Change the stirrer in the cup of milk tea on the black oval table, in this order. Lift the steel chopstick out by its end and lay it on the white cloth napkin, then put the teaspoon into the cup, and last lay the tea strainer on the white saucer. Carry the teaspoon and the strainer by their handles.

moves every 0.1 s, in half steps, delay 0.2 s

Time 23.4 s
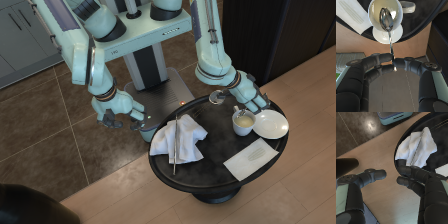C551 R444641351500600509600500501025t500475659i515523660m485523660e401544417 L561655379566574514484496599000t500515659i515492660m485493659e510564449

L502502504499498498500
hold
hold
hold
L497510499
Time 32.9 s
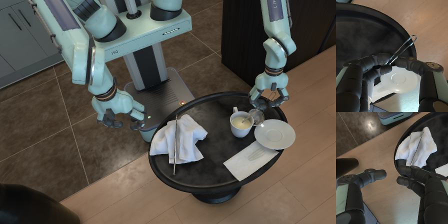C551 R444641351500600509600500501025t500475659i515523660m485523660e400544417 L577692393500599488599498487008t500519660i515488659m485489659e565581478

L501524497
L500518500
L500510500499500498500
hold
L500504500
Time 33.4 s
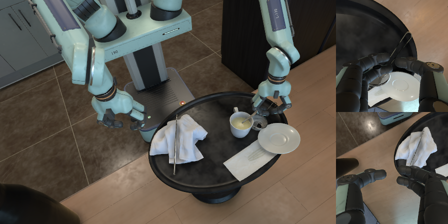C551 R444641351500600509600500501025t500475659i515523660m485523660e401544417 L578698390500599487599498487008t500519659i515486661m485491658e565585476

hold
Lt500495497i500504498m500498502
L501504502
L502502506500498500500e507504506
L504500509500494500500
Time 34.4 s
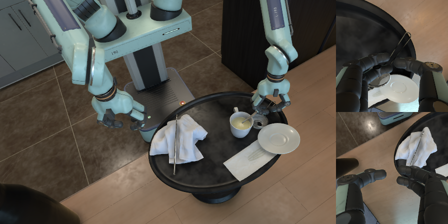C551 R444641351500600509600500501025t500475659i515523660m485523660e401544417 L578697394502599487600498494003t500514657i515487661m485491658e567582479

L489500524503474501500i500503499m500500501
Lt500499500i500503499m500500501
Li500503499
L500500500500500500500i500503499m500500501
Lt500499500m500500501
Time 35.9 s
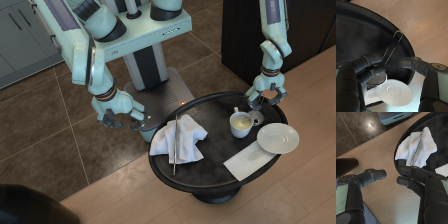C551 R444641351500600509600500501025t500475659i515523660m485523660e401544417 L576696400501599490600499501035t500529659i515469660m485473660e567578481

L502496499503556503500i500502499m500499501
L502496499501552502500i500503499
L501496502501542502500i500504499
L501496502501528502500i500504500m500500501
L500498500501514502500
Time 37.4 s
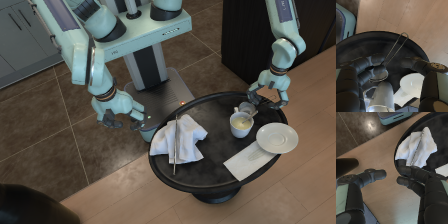C551 R444641351500600509600500501025t500475659i515523660m485523660e401544417 L575695401480597488584511446033t500529658i515474660m485472660e573587487

L498510510491500521500
L496510510494500511500
L497508512497500503500
L492504512
L494500511
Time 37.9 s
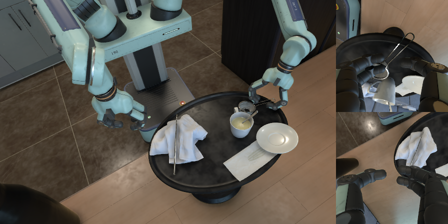C551 R444641351500600509600500501025t500475659i515523660m485523660e401544417 L575698404466592482581519445033t500529658i515473660m485472660e578594494

L496498510
L499494507
L497488503e504496509
L499482503
L501478502
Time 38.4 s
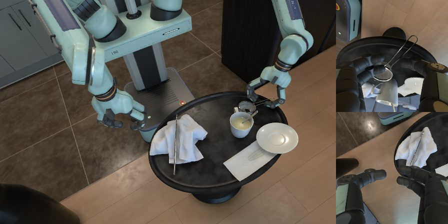C551 R444641351500600509600500501025t500475659i515523660m485523660e401544417 L573697406465592481581519445033t500529658i515473660m485472660e579593496

L500478500
hold
L500496500
hold
hold
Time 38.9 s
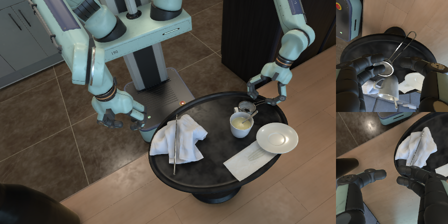C551 R444641351500600509600500501025t500475659i515523660m485523660e401544417 L573693406466592482581519445033t500529658i515473660m485472660e580590497

hold
hold
hold
L500492500
L500484500500498500500t500498499i500501499m500502499
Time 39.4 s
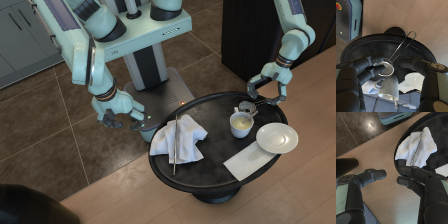C551 R444641351500600509600500501025t500475659i515523660m485523660e401544417 L573693406465592482581520445033t500529658i515473660m485472660e580590497

L505472491504490500500t500499500i500501500m500501500
L514468481509476501500t500498500
L521470467514460498500t500497499i500503500m500503499
L524480459516448497500t500494498i500504499m500505498
L521488457517440499500t500500501i500500501m500501500
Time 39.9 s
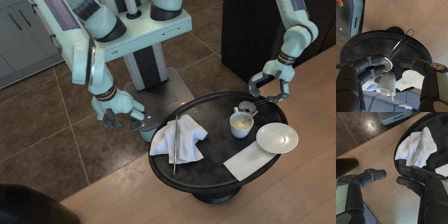C551 R444641351500600509600500501025t500475659i515523660m485523660e401544417 L575688404468593481587522456031t500527658i515474660m485473660e577586494

L518494460517438499500t500502501
L513496460516438497500i500498501
L512498460514438496500
L508500462512436497500
L506500463510436498500
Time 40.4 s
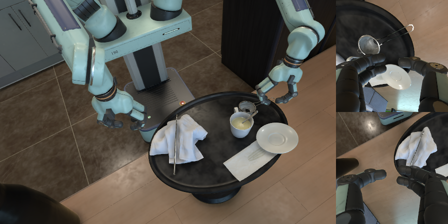C551 R444641351500600509600500501025t500475659i515523660m485523660e401544417 L581685393479596481597523512029t500527658i515475660m485475660e570584483

L502502462510436498500e471500467
L502504462507434497500e474506465
L500506463506434498500e471502467
L497504462504436498500
L495506463501436497500
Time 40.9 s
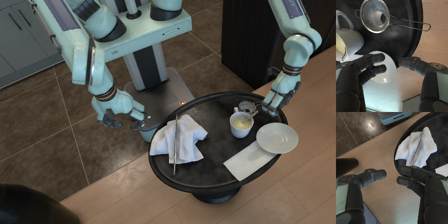C551 R444641351500600509600500501025t500475659i515523660m485523660e401544417 L582686383492598481573519565029t500527658i515475660m485475660e563584474

L493508462501434497500
L493508462499434498500
L489510459497436499500
L487514458495436498500
L484518457494438496500
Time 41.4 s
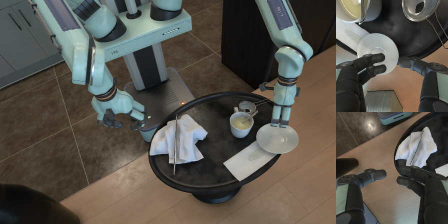C551 R444641351500600509600500501025t500475659i515523660m485523660e401544417 L581688372505598481519517597029t500527658i515475660m485475660e552586463

L483522459493444499500
L484526461493454499500
L493528473495468498500
L497528482497482499500
L502522490
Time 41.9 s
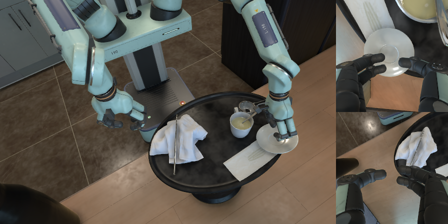C551 R444641351500600509600500501025t500475659i515523660m485523660e401544417 L577694362515597481475522594029t500527658i515475660m485475660e541596454

L503514497
L502506499499500498500
hold
hold
hold
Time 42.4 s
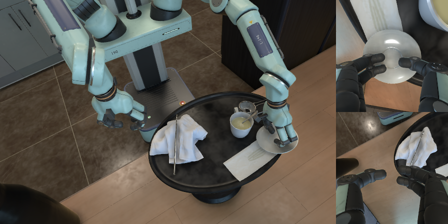C551 R444641351500600509600500501025t500475659i515523660m485523660e401544417 L577698361517597481472523593029t500527658i515475660m485475660e539600453

L500502500
L502506499
L502510499
L502510499
L501508497
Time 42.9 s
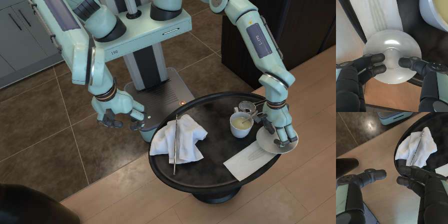C551 R444641351500600509600500501025t500475659i515523660m485523660e401544417 L578698360517597481472523593029t500527658i515475660m485475660e539602453

L501506497
L501506497
L500508500
L500500500
Lt500501501
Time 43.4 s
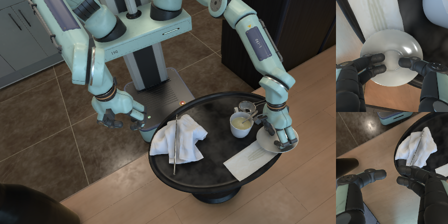C551 R444641351500600509600500501025t500475659i515523660m485523660e401544417 L578700360517597481472523593029t500527658i515475660m485475660e538605452

L500500500
hold
hold
hold
hold
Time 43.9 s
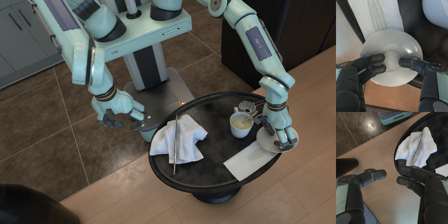C551 R444641351500600509600500501025t500475659i515523660m485523660e401544417 L578700360517597481472523593030t500527659i515475660m485475660e538604452

L501502502501500502500
L500502506
L500504511502500504500
L498504516504500505500
L497506519505500507500
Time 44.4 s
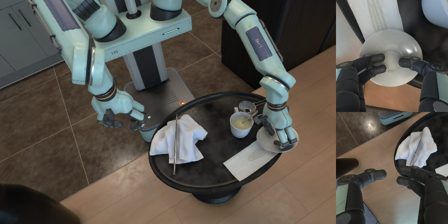C551 R444641351500600509600500501025t500475659i515523660m485523660e401544417 L578700361516597482472522593030t500527659i515475660m485475660e539604453

L496506521506500508500
L497506523508500508500
L497508523508502508500
L497506523508502508500
L497506523506500508500i500499500
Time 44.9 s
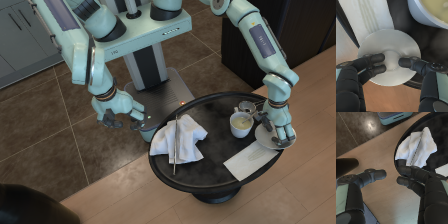C551 R444641351500600509600500501025t500475659i515523660m485523660e401544417 L577701366510599487471515594029t500527659i515475660m485475660e540604454

L496506521506500508500
L496506521505500507500
L497506519505500507500t500502500
L498504516504500505500
L498504512504500505500
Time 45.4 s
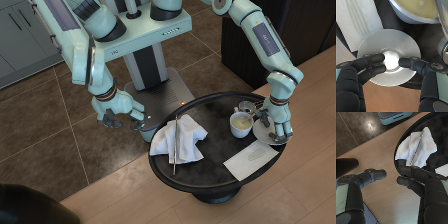C551 R444641351500600509600500501025t500475659i515523660m485523660e401544417 L576701372502600493470507595029t500526658i515474660m485475660e542604455

L498504510t500502501m500499501
hold
hold
hold
L502498499500500500500
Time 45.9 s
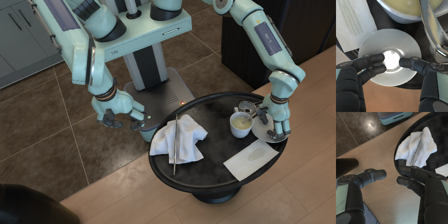C551 R444641351500600509600500501025t500475659i515523660m485523660e401544417 L575701374500600495470505595031t500528658i515474660m485475660e543604455

L503494501
L505484502t500500501
L508472503
L507464517t500499500
L506462530499500503500
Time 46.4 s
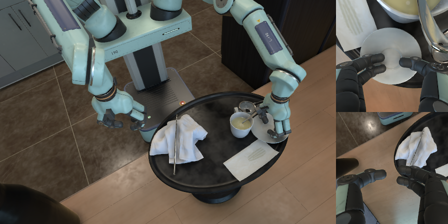C551 R444641351500600509600500501025t500475659i515523660m485523660e401544417 L576699374500600495470505595031t500528659i515474660m485474661e544601456

L502468547499498507500
L499478559499496507500
L496484569499496509500
L492490575499494509500
L492496575499494509500
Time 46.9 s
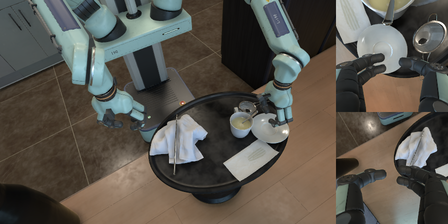C551 R444641351500600509600500501025t500475659i515523660m485523660e401544417 L577692385497600494468505595031t500528659i515474660m485474661e555581467

L493502570501496508500
L494506559501498508500
L495512545
L497514529
L499512513501498502500
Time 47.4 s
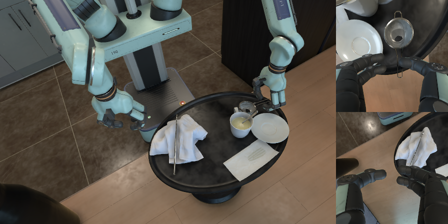C551 R444641351500600509600500501025t500475659i515523660m485523660e401544417 L575692404490599493465503593031t500528659i515474660m485474661e562571478

L500508504
hold
hold
L500500500m500501499
L500510500t500496499i500503500m500504499
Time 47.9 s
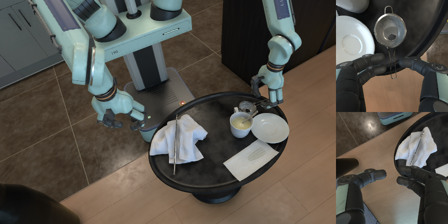C551 R444641351500600509600500501025t500475659i515523660m485523660e401544417 L574694406489599493464502593031t500528659i515474660m485474661e563571479

L498520501t500495499i500505500m500505499
L499526503m500505500
L501524502t500497500i500505500m500505500
L501518502t500497500i500505500m500504500
L500512500i500505500m500505500
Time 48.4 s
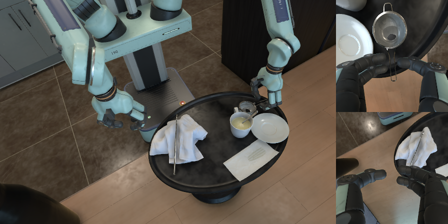C551 R444641351500600509600500501025t500475659i515523660m485523660e401544417 L574698406489599493464502593022t500523658i515478660m485479660e563574478

L500506500t500497500i500505500m500505500
L500504500t500501500i500500501
Lt500500499i500500499m500500499
Lt500498499i500502499m500501499
Lt500497498
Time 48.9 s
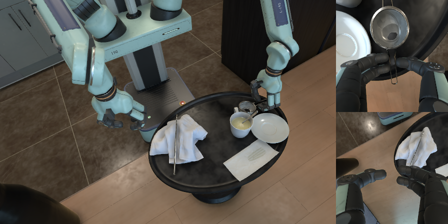C551 R444641351500600509600500501025t500475659i515523660m485523660e401544417 L574700406489599493464502593016t500522658i515483660m485484660e563576477

Lt500496499i500503499
Lm500502499
hold
hold
L500496500i500503499
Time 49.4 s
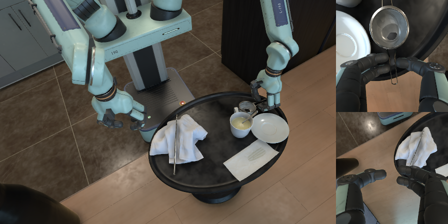C551 R444641351500600509600500501025t500475659i515523660m485523660e401544417 L574700406489599493464502593014t500520658i515483660m485484659e563576477

L500490500
L500484500
L500478500
L499474498e502486510
L499476498
